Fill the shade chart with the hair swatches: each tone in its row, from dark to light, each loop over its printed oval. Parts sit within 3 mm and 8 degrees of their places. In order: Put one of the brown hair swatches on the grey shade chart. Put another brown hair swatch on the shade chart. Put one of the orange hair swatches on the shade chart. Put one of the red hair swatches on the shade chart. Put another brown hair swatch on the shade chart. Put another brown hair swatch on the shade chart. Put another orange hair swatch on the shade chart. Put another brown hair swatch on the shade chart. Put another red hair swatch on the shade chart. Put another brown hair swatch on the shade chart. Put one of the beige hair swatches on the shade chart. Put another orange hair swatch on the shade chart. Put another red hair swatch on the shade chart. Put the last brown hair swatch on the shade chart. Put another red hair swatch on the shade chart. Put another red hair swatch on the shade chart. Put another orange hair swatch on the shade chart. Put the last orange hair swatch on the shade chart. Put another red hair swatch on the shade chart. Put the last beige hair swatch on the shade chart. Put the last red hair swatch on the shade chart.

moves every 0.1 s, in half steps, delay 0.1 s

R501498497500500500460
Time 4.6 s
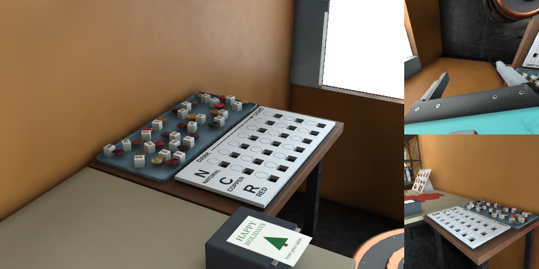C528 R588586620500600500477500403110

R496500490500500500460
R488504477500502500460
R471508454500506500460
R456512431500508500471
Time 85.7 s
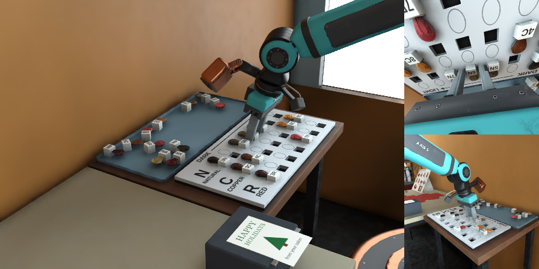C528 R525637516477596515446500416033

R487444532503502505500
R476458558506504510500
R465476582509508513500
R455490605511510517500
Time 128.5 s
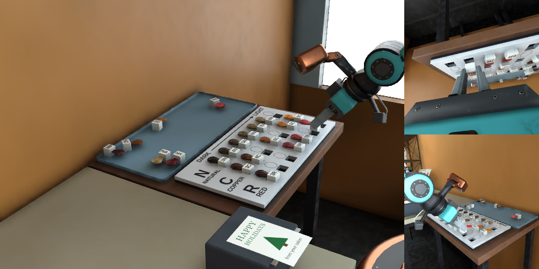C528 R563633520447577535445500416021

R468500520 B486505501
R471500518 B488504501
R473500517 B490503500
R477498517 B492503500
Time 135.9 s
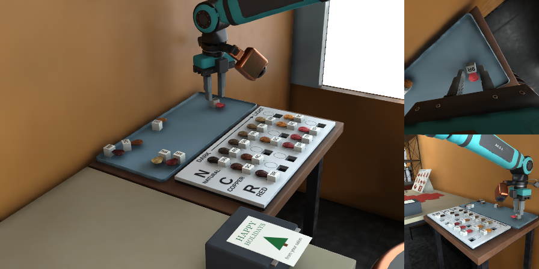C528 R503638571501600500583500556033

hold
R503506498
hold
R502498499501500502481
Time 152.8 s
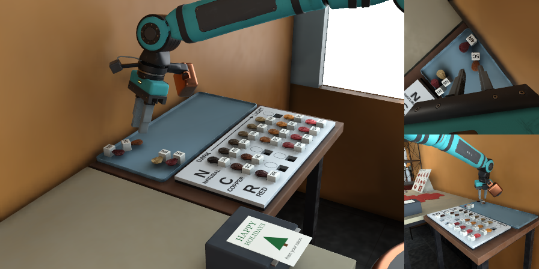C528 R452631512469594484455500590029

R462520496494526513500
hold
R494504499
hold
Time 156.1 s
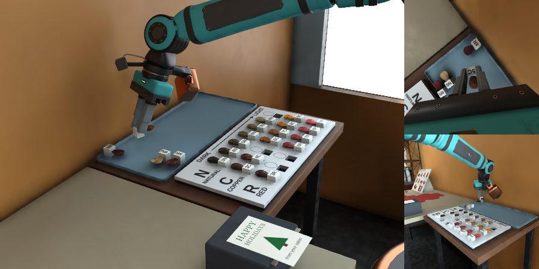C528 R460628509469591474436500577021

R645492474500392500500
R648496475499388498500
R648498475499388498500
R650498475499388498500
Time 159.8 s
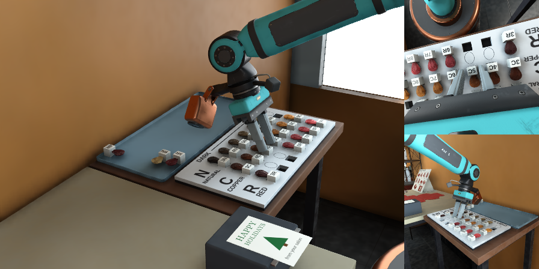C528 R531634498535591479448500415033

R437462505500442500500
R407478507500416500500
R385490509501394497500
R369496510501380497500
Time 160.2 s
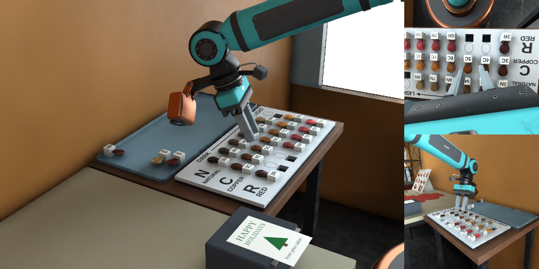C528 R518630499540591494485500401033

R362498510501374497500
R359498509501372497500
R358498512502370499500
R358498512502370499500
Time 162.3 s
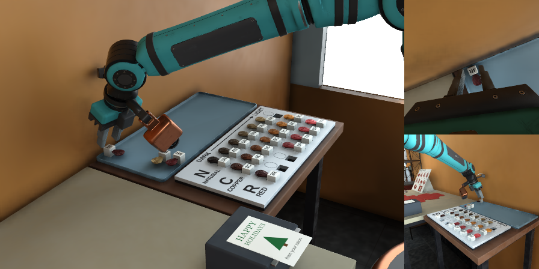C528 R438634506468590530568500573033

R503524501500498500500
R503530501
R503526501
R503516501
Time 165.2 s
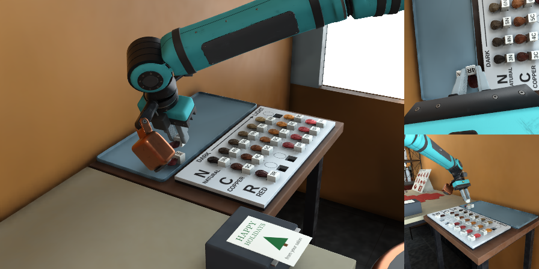C528 R487628493525590536580501441021

R655496460499632498500
R655498460499632498500
R657502459499632498500
R655508460497632499500
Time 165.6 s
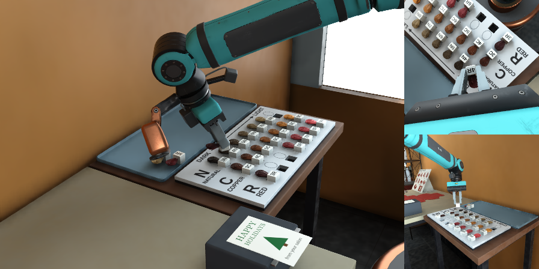C528 R511628487542590510521501402021

R643518461497624499500
R628526466497610499500
R599532473499586498500
R571532481499560498500
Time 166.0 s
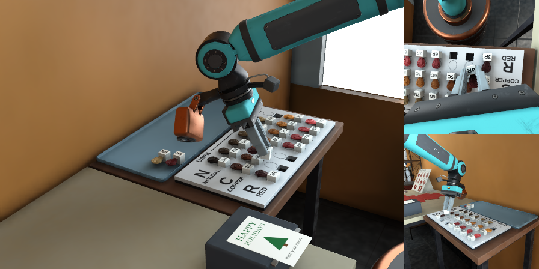C528 R532632481540590482460500408021

R540524489500536500500
hold
hold
hold
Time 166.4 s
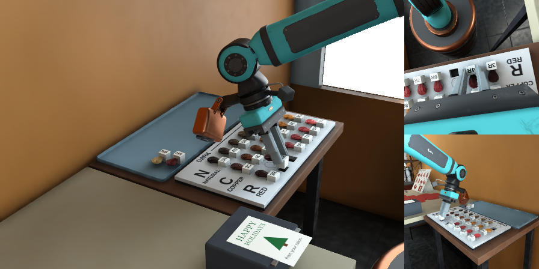C528 R537635480537590476446500416021

hold
R502502499
R503508501
R503516501
R503522501
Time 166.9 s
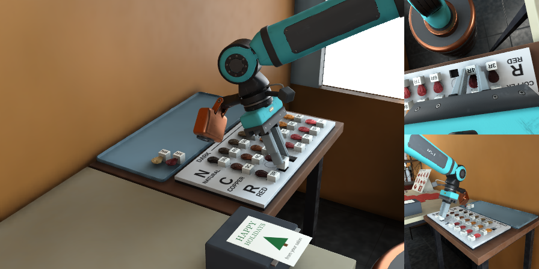C528 R537636480537590476446500416021

R502518499
hold
hold
hold
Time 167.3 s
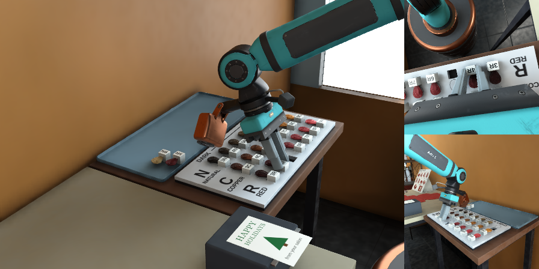C528 R537639480537590476446500416021

R502500499500498500510
R502500499500498500506
hold
R503498501500500500500
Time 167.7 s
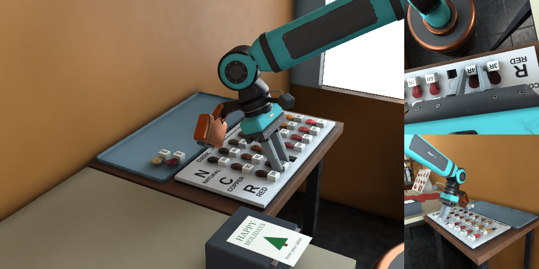C528 R537639480537590477447500415027

hold
hold
hold
R502480499
R497460499500498500500
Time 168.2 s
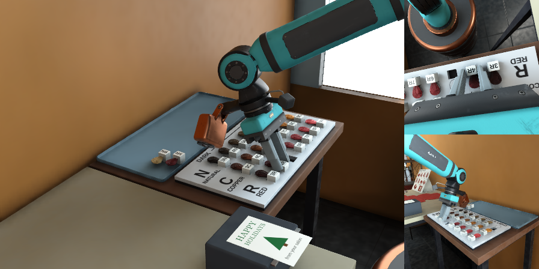C528 R537638480537590476447500415027

R483446504502488503500
R462446510504474507500
R429460519506450513500
R400478529507428519500
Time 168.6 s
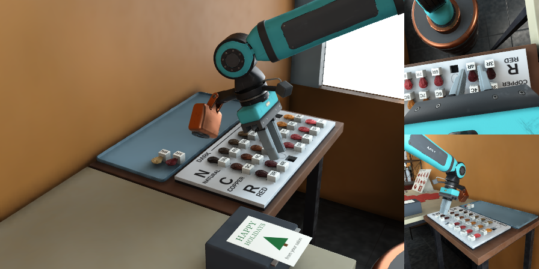C528 R532631481537591482457500410027

R373490536506410525500
R357496539504400528500
R349496542499394532500
R344498542496390531500
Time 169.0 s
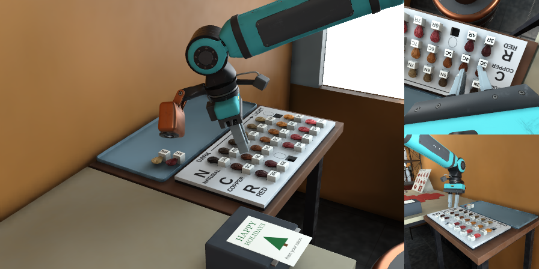C528 R511630487527596501507499400027

R343498544492390531500
R344500542488390529500
R355508540484398527500
R370516538483408522500
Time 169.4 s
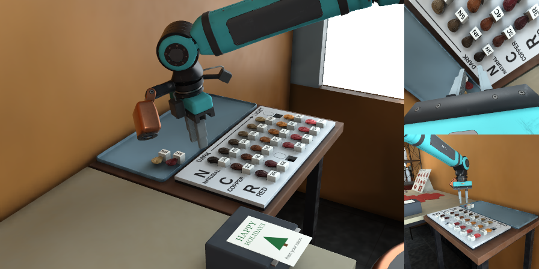C528 R486630493509599506562499422027

R401526530486430516500
R430528521490450511500
R460520511493470507500
R480512506
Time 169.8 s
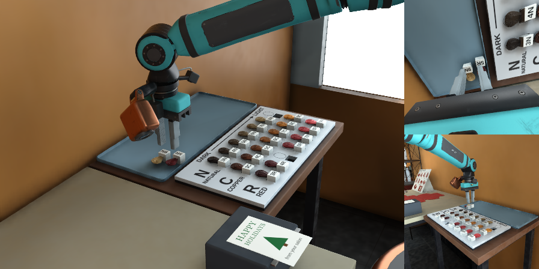C528 R472634497501600501584500446027

hold
hold
hold
hold
R500512500500504500500
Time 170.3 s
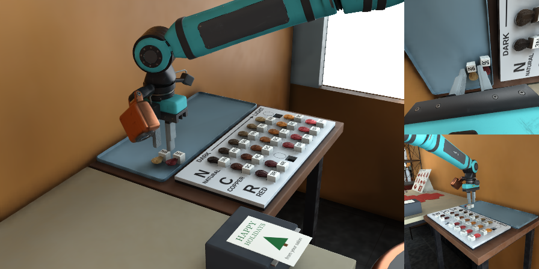C528 R471635498500600500586500449027

R500524500500508500500
R500530500500508500500
R503526501
R503516501
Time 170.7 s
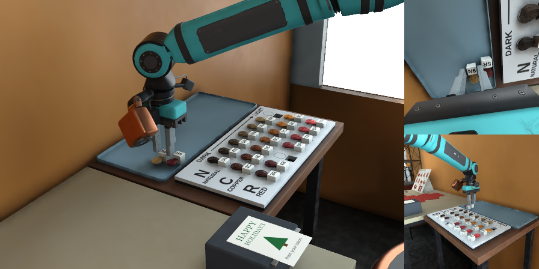C528 R471639498500600500584500445027

hold
hold
R502498499501500502487
hold
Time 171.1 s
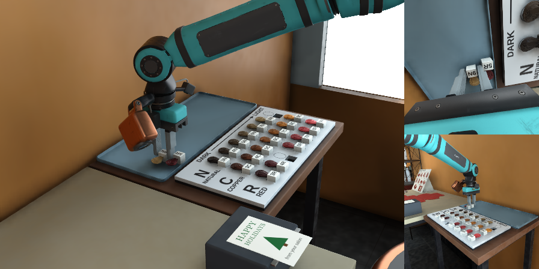C528 R471641498500600500584500445022

hold
R502498499500500500500
hold
R500498500500500500490
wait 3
R503478501
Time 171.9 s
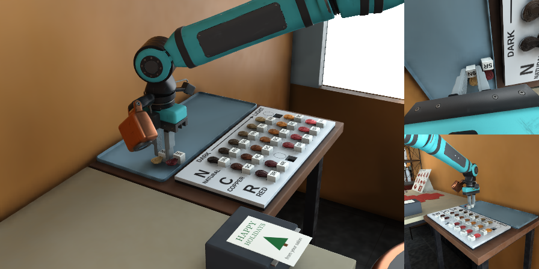C528 R471641498500600500584500445021

R506460501500502500500
R517444508500510500500
R535440521500520500500
R561444539500536500500
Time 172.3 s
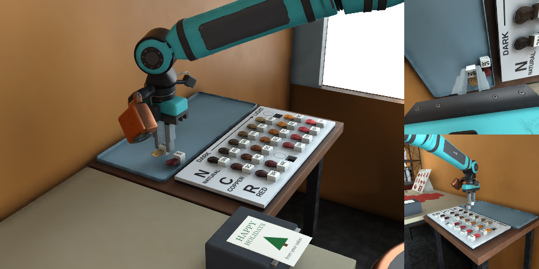C528 R473634499500600500581500442021

R585452555500550500500
R606466570500562500500
R618480577500570500500
R625492581500576500500
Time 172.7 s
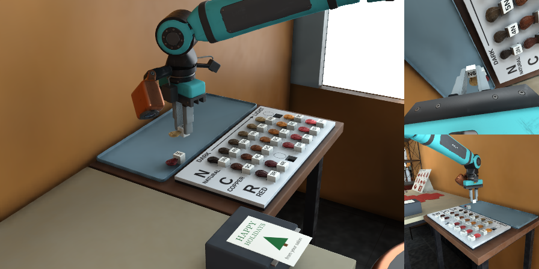C528 R488628509500600500560500420021

R629496584502578499500
R629498584502578499500
R629498584502578499500
R629498584502578499500
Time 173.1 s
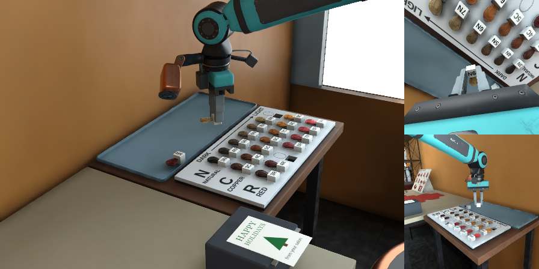C528 R508628522500600500521500402021

R629500584502578499500
R631506582502578499500
R628516582502576499500
R621524577502572499500
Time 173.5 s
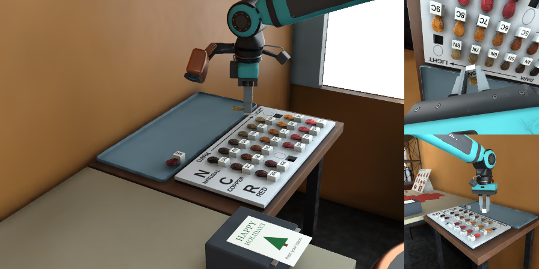C528 R528629535500600500478500402021

R608530569502564499500
R584534553502550499500
R560534538502536499500
R536524522
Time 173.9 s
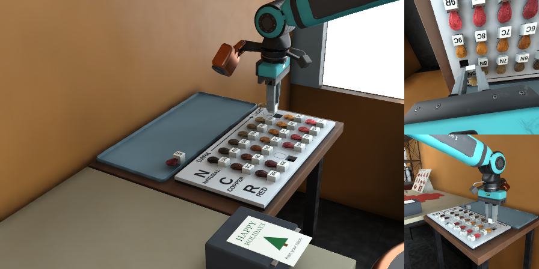C528 R542634545500600500450500414021

hold
hold
hold
hold
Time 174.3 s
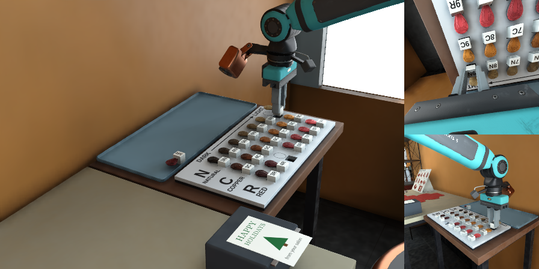C528 R544636546500600500446500416021

R502502499
R502508499498500501500
R502516499
R502522499
R501518497
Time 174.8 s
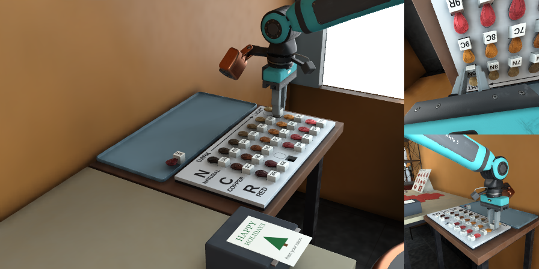C528 R544638546500600499446499416021

R502512499500500500512
hold
hold
hold
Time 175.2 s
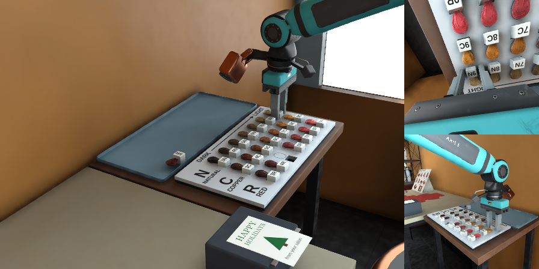C528 R545640546500600499446499416033

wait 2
R501480497
R498460497
R488446489502492499500
R475442476502482499500
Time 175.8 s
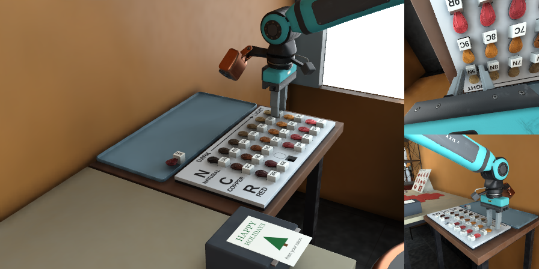C528 R544636546500600499447500415033

R449454457500464500500
R428468439500450500500
R409482425500438500500
R398492415500430500500
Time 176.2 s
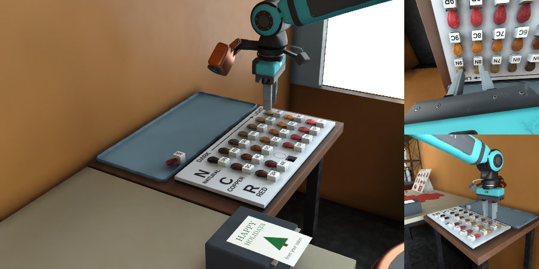C528 R534630538501600500468500405033

R394496411498426501500
R390498409498424501500
R389498407498424501500
R389498407498424501500
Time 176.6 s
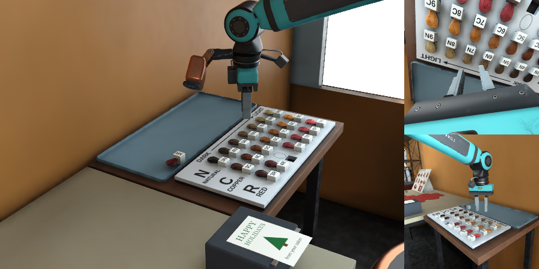C528 R517630525501600500508500400033

R389498407498424501500
R389498407498422501500
R389498407498422501500
R390500409498424501500
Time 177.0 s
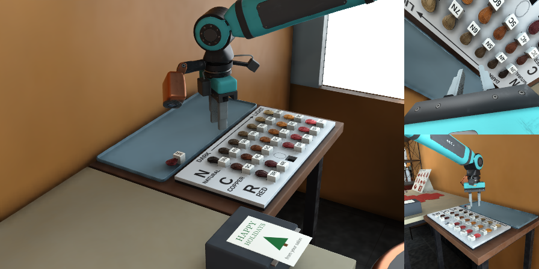C528 R499630510501600500549500413033

R396508415498430501500
R407518424498436501500
R429528441498450501500
R451530457498464501500
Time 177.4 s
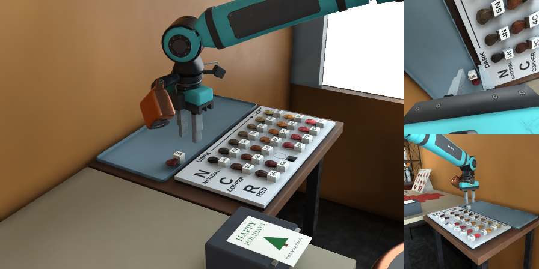C528 R484632498501600500576500436033

R472522475
hold
hold
hold
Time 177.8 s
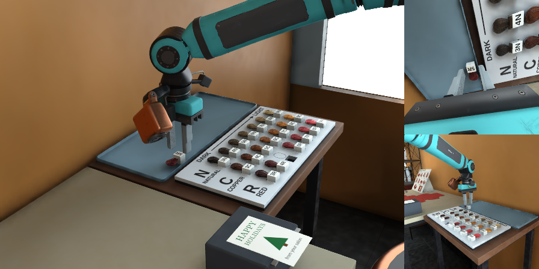C528 R480635495500600500582500442033

hold
R501512502
R503524501501500502500
R503530501
R502526499
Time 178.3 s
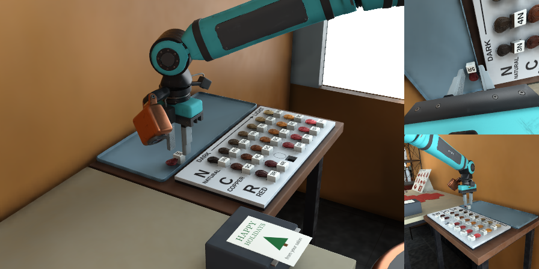C528 R480638495500600500582500442033

hold
R502508499
hold
R503498501500500500481
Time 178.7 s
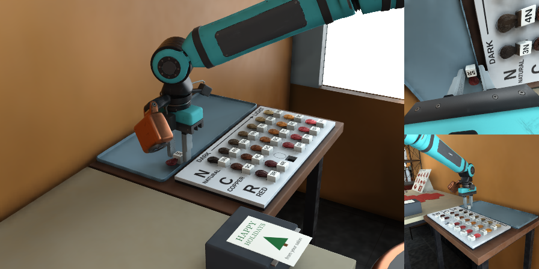C528 R480640495500600500582500442033

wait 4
R502498499500500500490
hold
hold
R502480499
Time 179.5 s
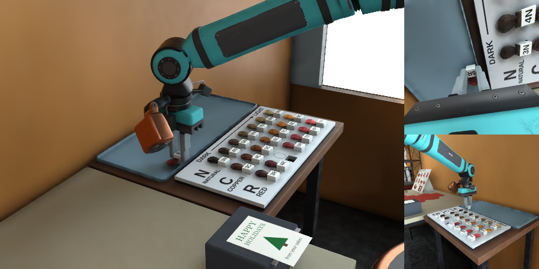C528 R480641495500600500582500442021

R504460500500502500500
R519444500500512500500
R538440497500526500500
R571444495500548500500
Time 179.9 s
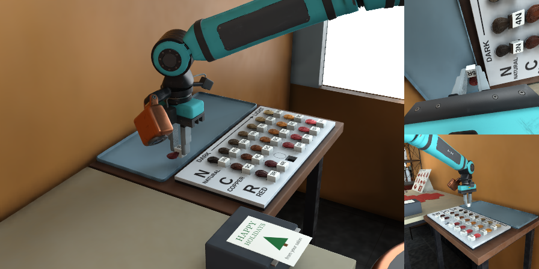C528 R482634495500600500579500438021

R602450492500568500500
R627466490500586500500
R642480488500596500500
R651492487500602500500
